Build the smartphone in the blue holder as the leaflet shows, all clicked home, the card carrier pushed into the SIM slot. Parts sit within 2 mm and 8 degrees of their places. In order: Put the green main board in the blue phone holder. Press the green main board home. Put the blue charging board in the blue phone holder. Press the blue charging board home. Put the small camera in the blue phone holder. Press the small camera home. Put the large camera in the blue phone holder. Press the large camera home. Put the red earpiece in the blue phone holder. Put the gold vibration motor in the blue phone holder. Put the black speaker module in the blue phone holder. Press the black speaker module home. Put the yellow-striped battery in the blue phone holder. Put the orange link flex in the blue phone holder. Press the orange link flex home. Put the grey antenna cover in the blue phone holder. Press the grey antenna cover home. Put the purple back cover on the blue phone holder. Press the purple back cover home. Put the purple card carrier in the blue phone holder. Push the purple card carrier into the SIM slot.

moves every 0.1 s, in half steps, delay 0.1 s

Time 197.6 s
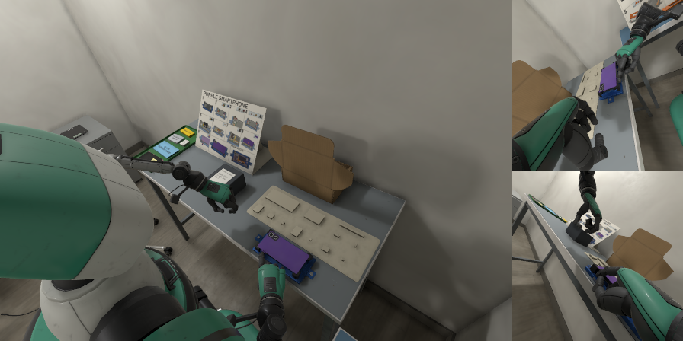C542 R481690333501587550501450587000t533578595i530608622m506540564r491538559l478537554e504638210 L447671381513599496405514528008t517469606i518436607m506457574r490460566l479461559e341595386

Ri498503499
R502500501
R500500500i498504499
R494498492i498504498
R486496480i498504498
R490490465i499502499e485482466
R505482454i501499500
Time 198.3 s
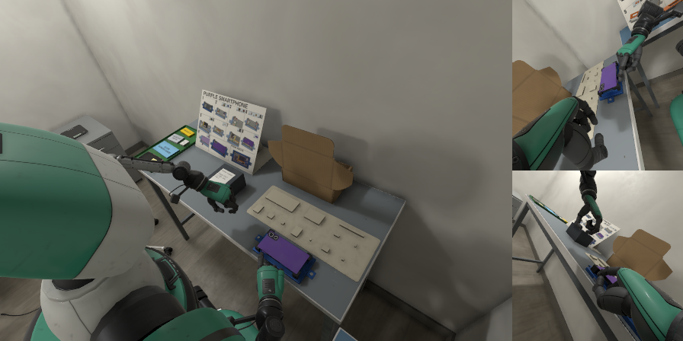C542 R479690331501587550501450587000t533578595i528612621m506540564r491538559l478537554e503637208 L448671382513599496405514528008t517469606i518436607m506457574r490460566l479461559e341595386

R529476448i501498501
R547470448i501498501
R556468448500502500500
R557468449
R551470454
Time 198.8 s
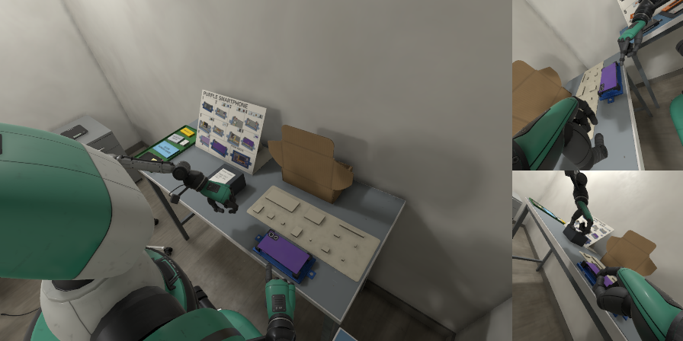C542 R488683318501587550502450587000t533578595i528610621m506540564r491538559l478537554e505621197 L448671381513599496405514528008t517469606i518436607m506457574r490460566l479461559e341595386

R541476462
R532482469
R525486477498500499500
R515492486
R507498495
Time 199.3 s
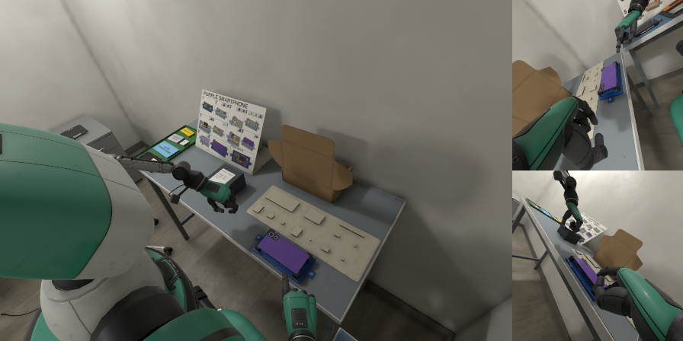C542 R497676308501587550502450586000t533578595i528610621m506540564r491538559l478537554e500609188 L447671381513599496405514528008t517469606i518436607m506457574r490460566l479461559e341595386

hold
hold
hold
hold
hold
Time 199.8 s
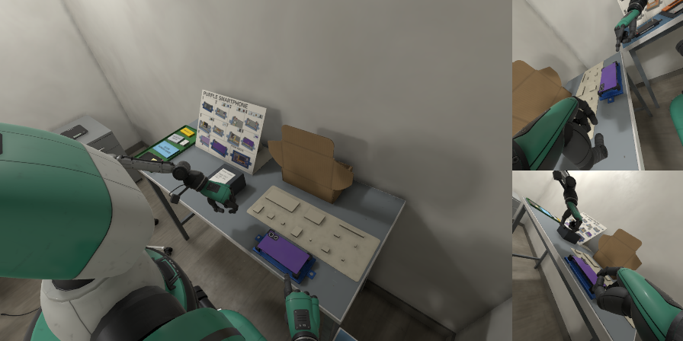C542 R498676308501587550501450587000t533578595i528610621m506540564r491538559l478537554e499609188 L448671381513599496405514528008t517469606i518436607m506457574r490460566l479461559e341595386

hold
hold
hold
hold
hold
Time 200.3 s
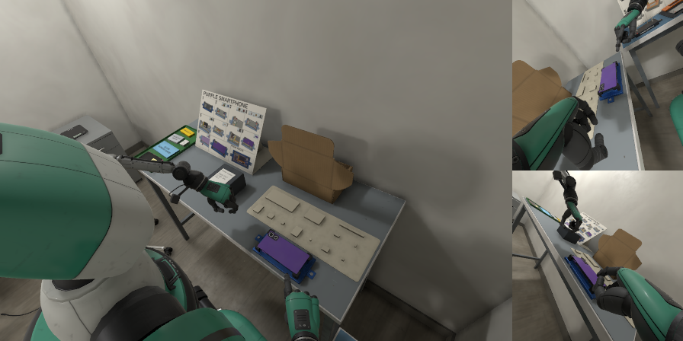C542 R498676308501587550501450587000t533578595i528610621m506540564r491538559l478537554e499609188 L448671381513599496405514528008t517469606i518436607m506457574r490460566l479461559e341595386

done
